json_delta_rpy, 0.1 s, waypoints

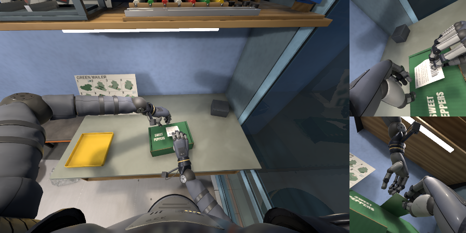R 469 1 134, 91 19 -37, 36 8 93, 0, tips 15 44 124, 22 54 125, 4 54 125, -12 49 120, -27 52 109. L 536 63 149, 0 0 -100, -53 85 0, 24, tips 15 -27 124, 21 -66 125, 4 -66 126, -12 -67 122, -27 -69 109. Base. Head 0 50. Camera 127 1 704, 64 0 -77, 0 -100 0

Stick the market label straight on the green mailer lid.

{"right": {"position": {"x": -6.0, "y": -2.2, "z": -13.1}, "rotation": {"roll": 0.0, "pitch": 0.0, "yaw": -0.2}, "grip": 0.01, "thumb": {"thumb_x": 1.1, "thumb_y": 17.2, "thumb_z": -7.1}, "index": {"index_x": -1.4, "index_y": -11.1, "index_z": -4.7}, "middle": {"middle_x": 0.6, "middle_y": -7.8, "middle_z": -4.0}, "ring": {"ring_x": -0.1, "ring_y": -0.4, "ring_z": -0.2}, "little": {"little_x": -0.1, "little_y": -0.3, "little_z": 0.0}}, "left": {"position": {"x": 4.9, "y": -33.2, "z": -21.8}, "rotation": {"roll": 0.0, "pitch": -0.1, "yaw": 0.4}, "grip": 0.26, "thumb": {"thumb_x": 0.1, "thumb_y": 0.3, "thumb_z": 0.1}, "index": {"index_x": 0.0, "index_y": -0.1, "index_z": 0.0}, "middle": {"middle_x": 0.0, "middle_y": 0.1, "middle_z": 0.0}, "ring": {"ring_x": 0.0, "ring_y": 0.1, "ring_z": 0.0}, "little": {"little_x": 0.0, "little_y": 0.2, "little_z": 0.0}}, "base": {"forward": 0.5, "left": 0.0, "turn_left": 0.0}, "head": {"pan": 0.2, "tilt": -0.2}}
